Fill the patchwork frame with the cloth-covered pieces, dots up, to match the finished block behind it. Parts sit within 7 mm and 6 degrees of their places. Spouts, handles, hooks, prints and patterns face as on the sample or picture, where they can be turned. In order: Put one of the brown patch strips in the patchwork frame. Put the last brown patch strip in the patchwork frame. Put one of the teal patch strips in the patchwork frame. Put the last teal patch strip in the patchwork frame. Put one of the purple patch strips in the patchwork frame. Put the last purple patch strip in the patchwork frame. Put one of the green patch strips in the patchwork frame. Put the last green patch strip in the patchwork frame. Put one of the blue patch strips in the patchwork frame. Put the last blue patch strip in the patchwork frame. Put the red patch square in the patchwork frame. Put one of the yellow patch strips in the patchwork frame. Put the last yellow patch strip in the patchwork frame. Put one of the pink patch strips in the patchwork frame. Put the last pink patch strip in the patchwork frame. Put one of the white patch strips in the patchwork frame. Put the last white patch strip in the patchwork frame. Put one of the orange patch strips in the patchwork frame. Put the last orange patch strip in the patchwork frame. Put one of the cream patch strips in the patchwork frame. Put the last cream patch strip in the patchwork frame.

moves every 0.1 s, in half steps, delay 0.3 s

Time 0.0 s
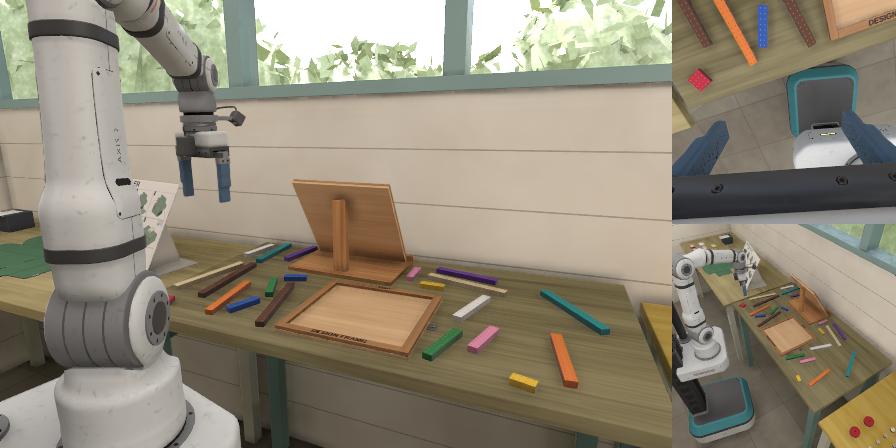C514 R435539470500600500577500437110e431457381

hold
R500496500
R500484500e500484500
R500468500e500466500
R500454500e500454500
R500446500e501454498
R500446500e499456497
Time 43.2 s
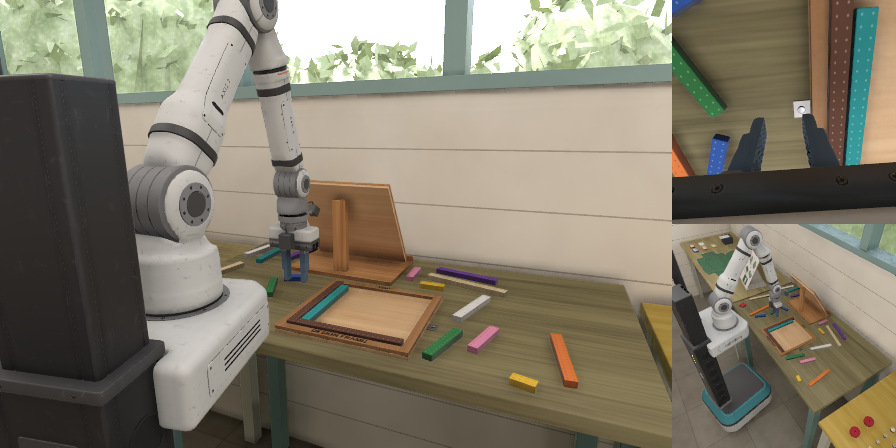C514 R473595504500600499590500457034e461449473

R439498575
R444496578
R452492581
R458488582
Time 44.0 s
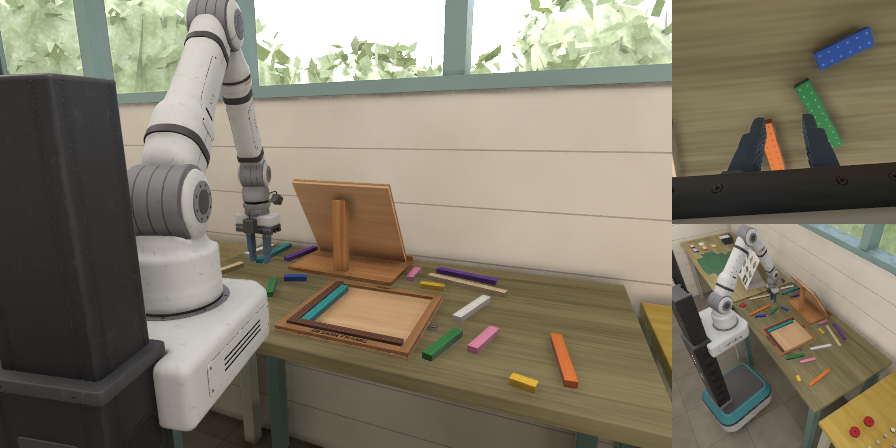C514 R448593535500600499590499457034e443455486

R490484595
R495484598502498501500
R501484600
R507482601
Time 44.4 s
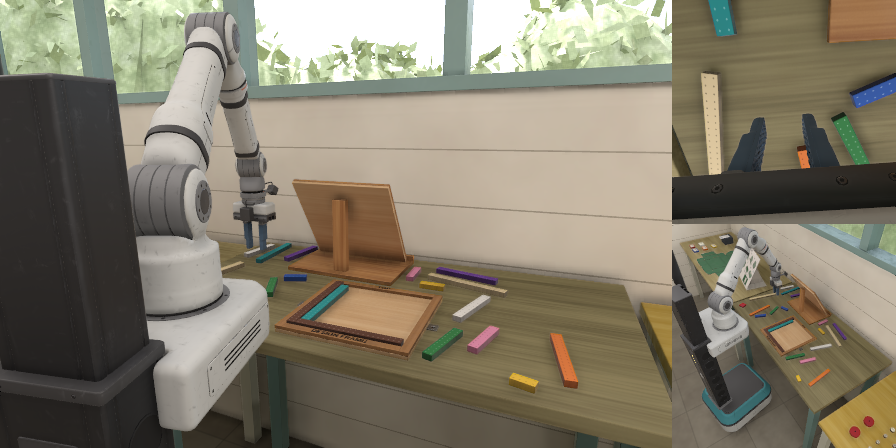C514 R443590554500600499590500457034e439461492

R515482604
R519484604
R522486597
R523486583
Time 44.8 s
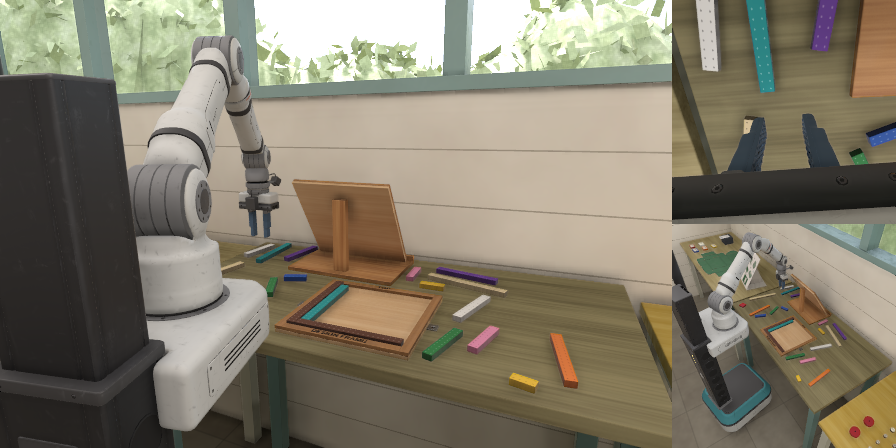C514 R443587573500600499591500458034e439470500

R519490559
R512494538
R505496518
R501498506
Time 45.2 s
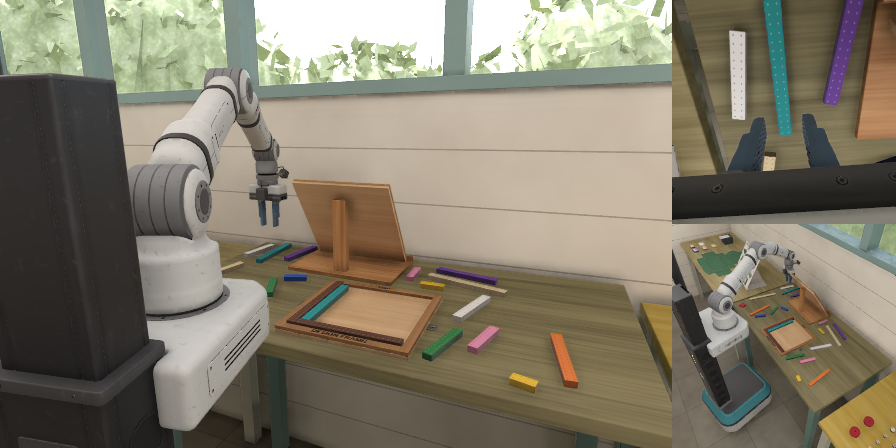C514 R448583594500600499591500458034e441485509

hold
hold
hold
R500516500
R500534500
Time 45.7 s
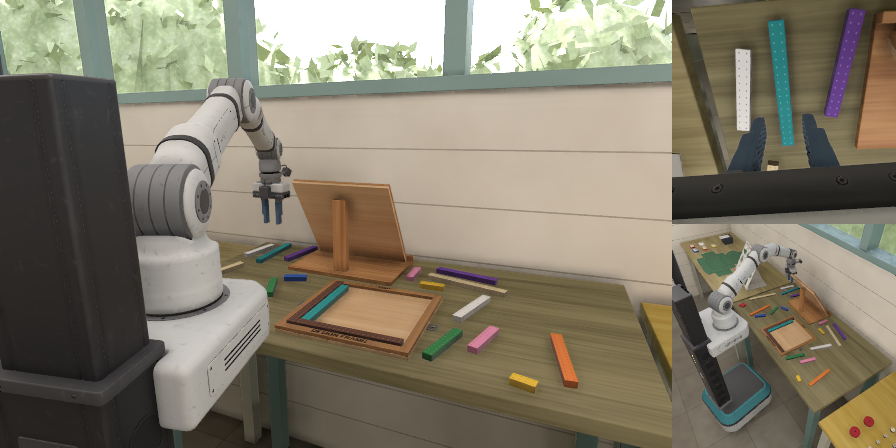C514 R449583598500600500591500458034e442490512

R501556503
R500566504
R501572503
R500570504
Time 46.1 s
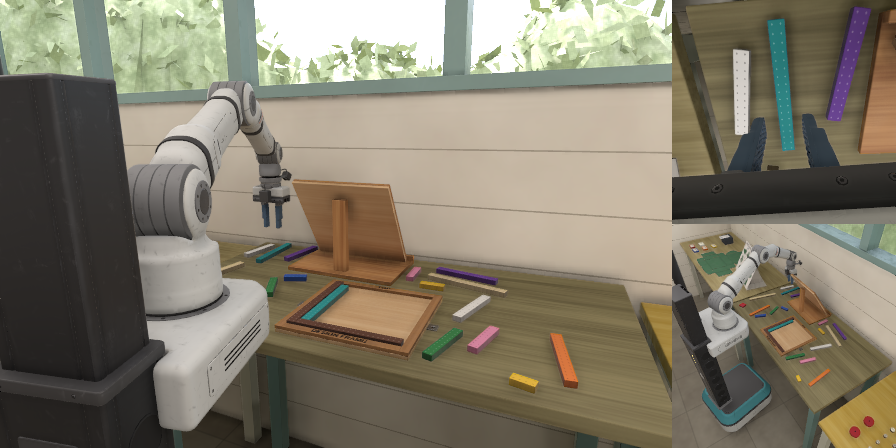C514 R449588598500600500591500458034e442492512

R501558503
R500540500
R500522500
R500512500
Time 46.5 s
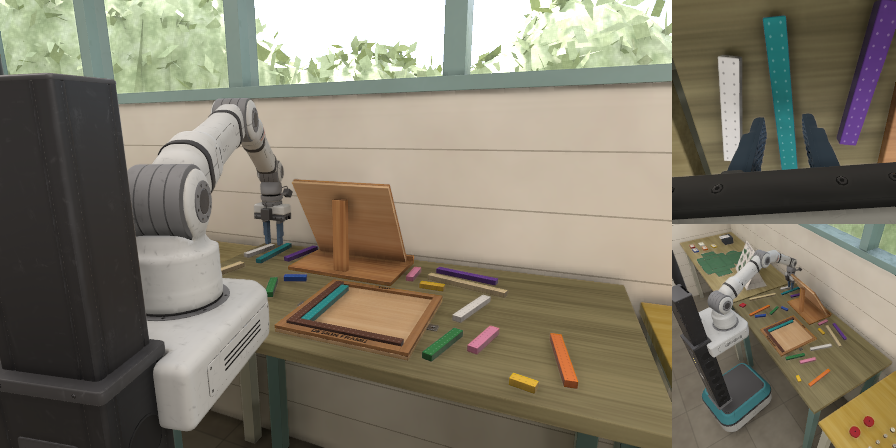C514 R449601599500600500591500458034e442501516

R500504500
hold
hold
R500498500500498500465
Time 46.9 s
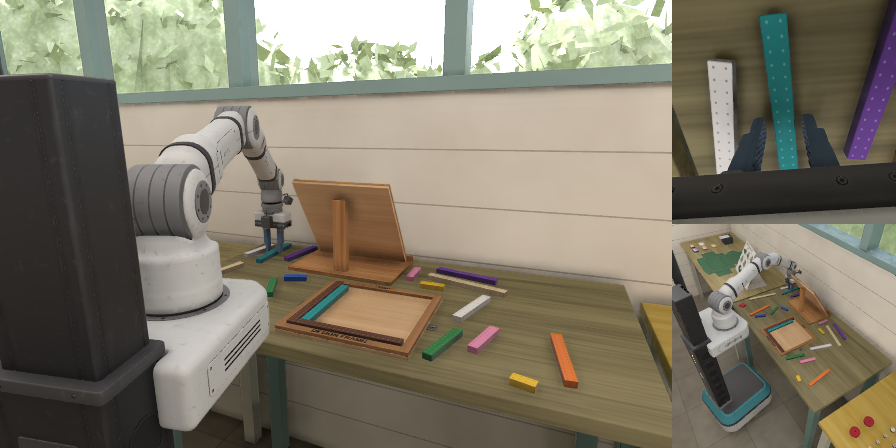C514 R449607599500600500591500458034e443505517

R500500500
hold
hold
R500500500
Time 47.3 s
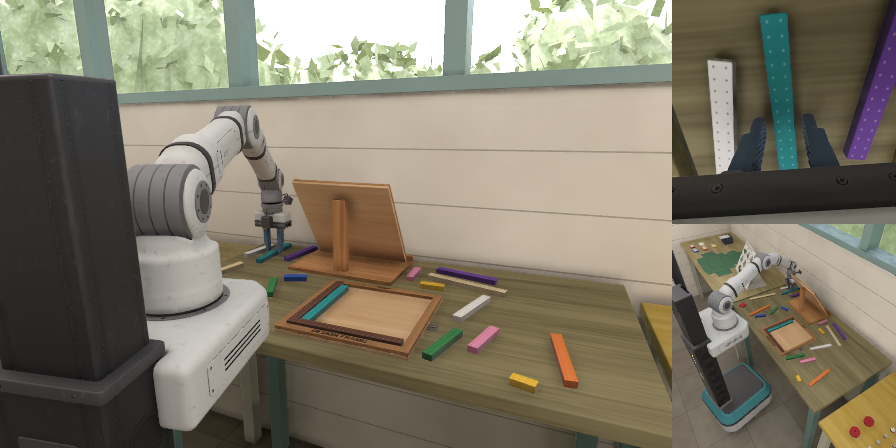C514 R449607599500600500591500458034e443505517

hold
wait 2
R500488500
R501476498500502500500
R498460492500510500500
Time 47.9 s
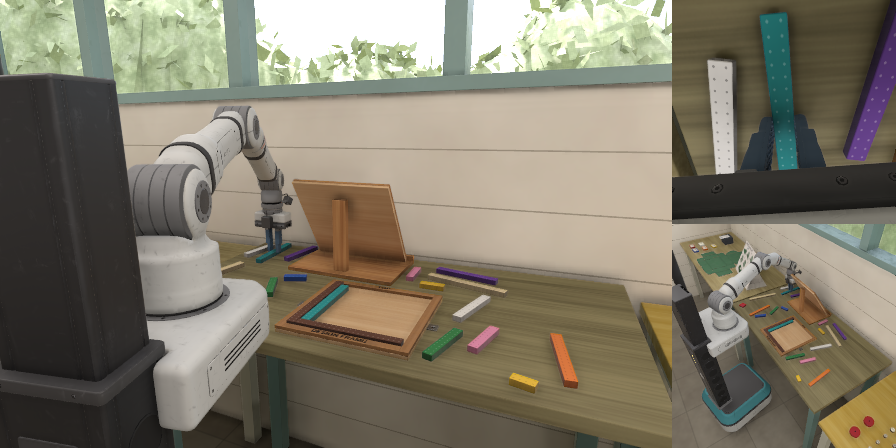C514 R449607599500600500591500458019e443505517

R498454480498520499500
R496448465498528499500
R497452448500534500500
R497460434500538500500
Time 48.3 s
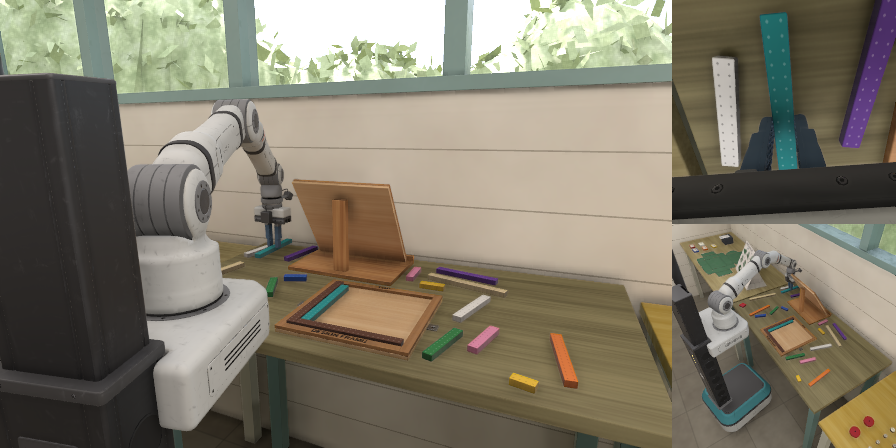C514 R449602598500600500589500454019e443502516

R499470423500538500500
R500480422500538500500
R501486420500536500500
R502492421497534501500
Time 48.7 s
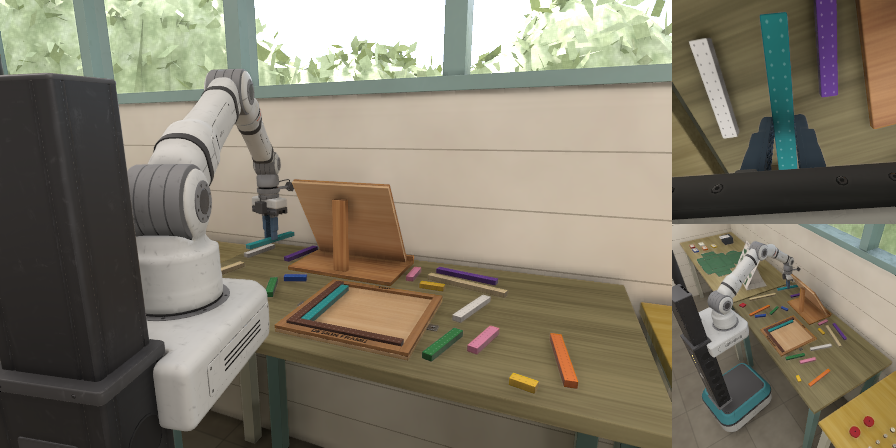C514 R449593587500600500575500434019e442486510

R504492422497532501500
R507494424500532500500
R509494425500532500500
R510494424500532500500
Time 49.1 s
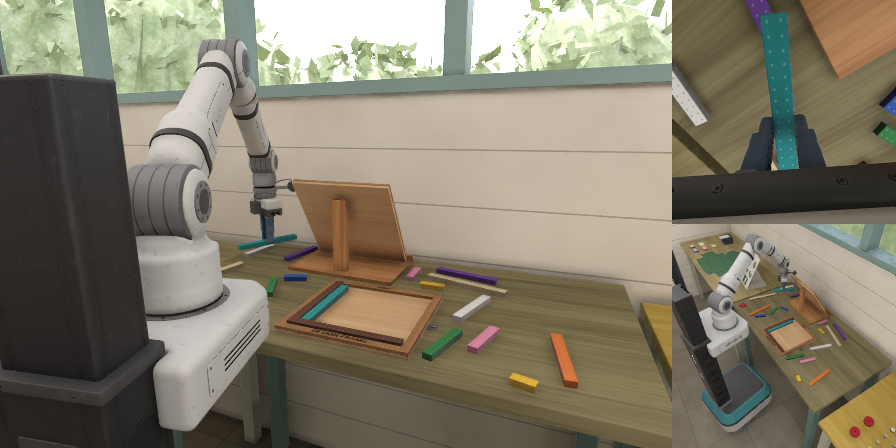C514 R449590570500600500555500417019e442472501

R511494426499530502500
R512494428497528501500
R515496427498526499500
R519496429500526500500
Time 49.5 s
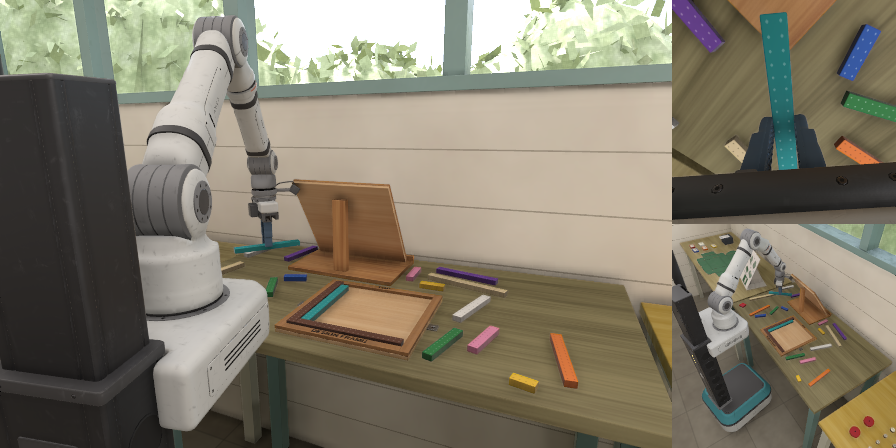C514 R450589556500600500537500407019e443462493

R519496429500526500500
R520498430500526500500
R523500429498524499500
R525498431498522499500
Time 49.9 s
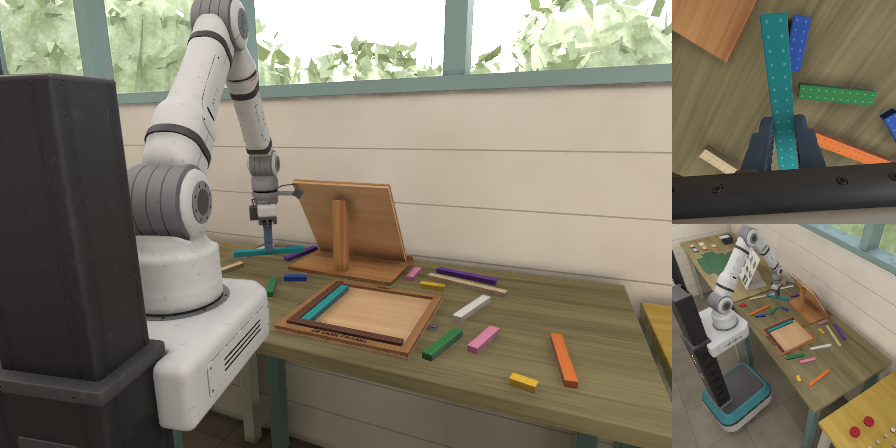C514 R454588541500600500518500402019e445455486

R526498432500522500500
R527498434500520500500
R530500434500520500500
R532502435498518499500
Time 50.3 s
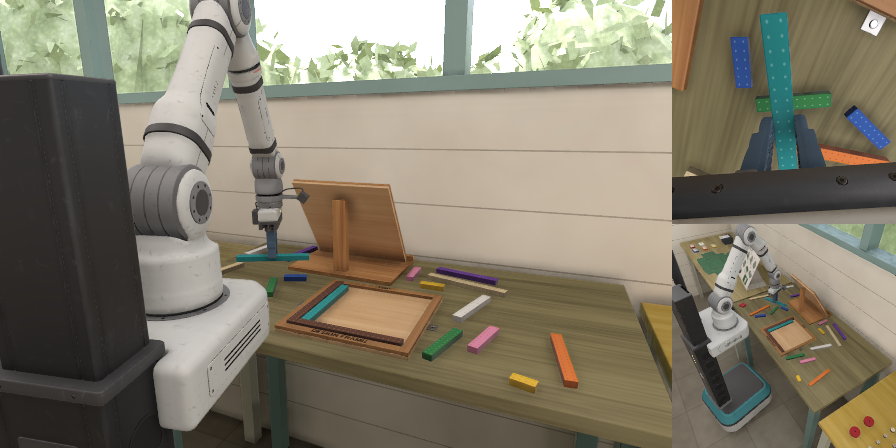C514 R459588525500600500499500400019e448450479

R533502433500518500500
R534502434500518500500
R538502436500516500500
R539502437498514499500
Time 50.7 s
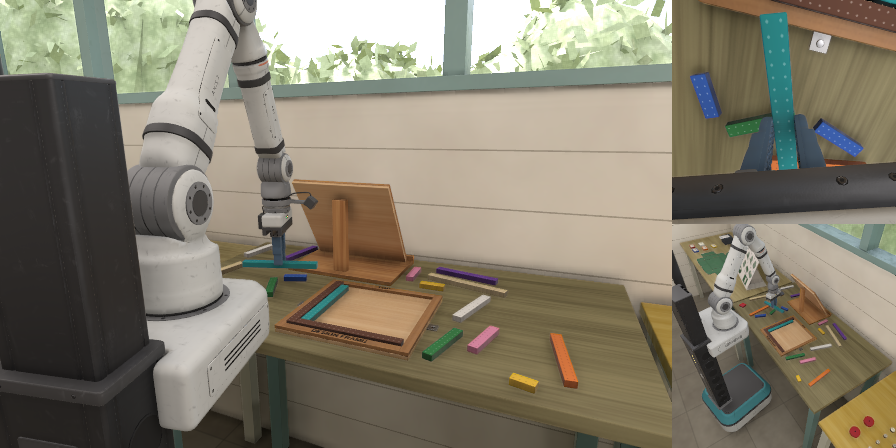C514 R465588511500600500485500401019e451446472

R539502437498514499500
R541502438498514499500
R544504441500512500500
R547506440500510500500
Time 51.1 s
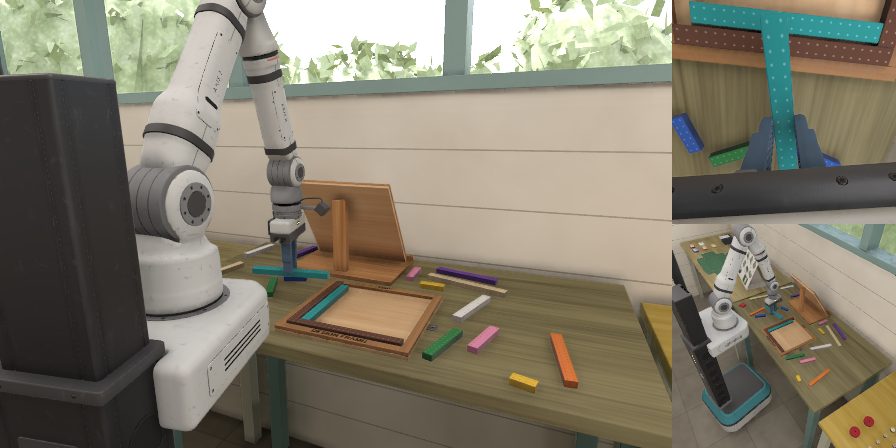C514 R472588499500600500474500403019e456444466

R549506441500510500500
R549506441498510499500
R551506442498508499500
R552506443498506499500
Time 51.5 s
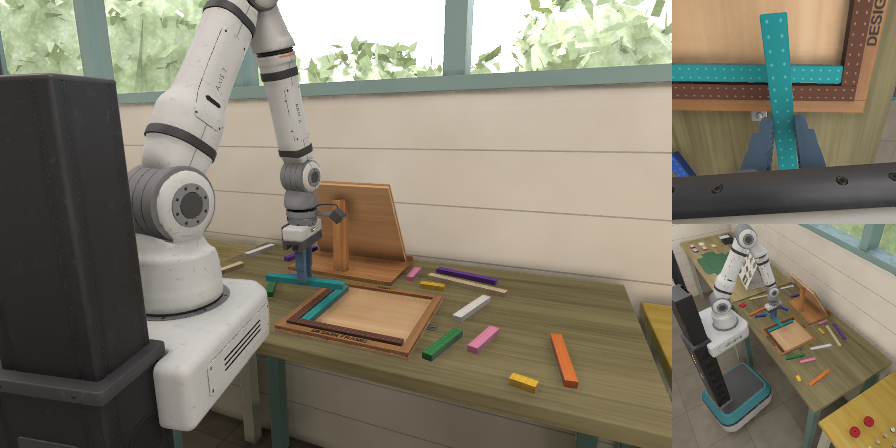C514 R482589485499600500465500406019e463443461

R555508442500506500500
R557514444500506500500
R557520446
R553522453498502499500
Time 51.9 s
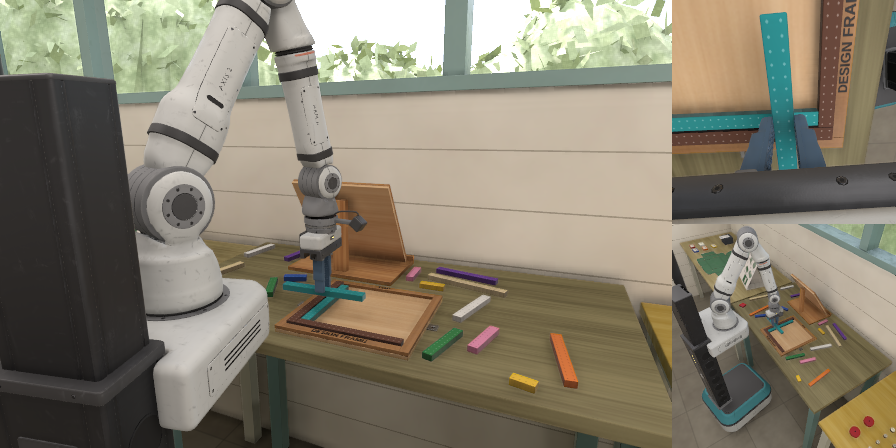C514 R493591473500600500460500408019e471443455

R546522460498502499500
R533516471
R521510482
R510504492
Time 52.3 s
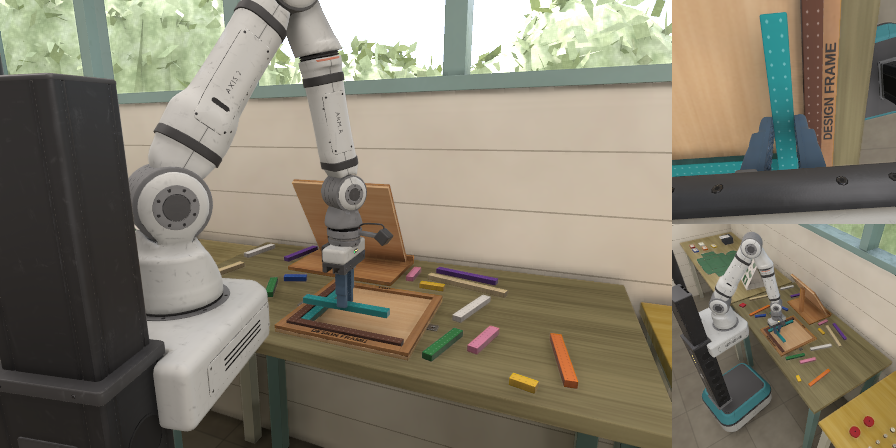C514 R503594464499600500458500409019e481446450

hold
R500500500
hold
R500502500
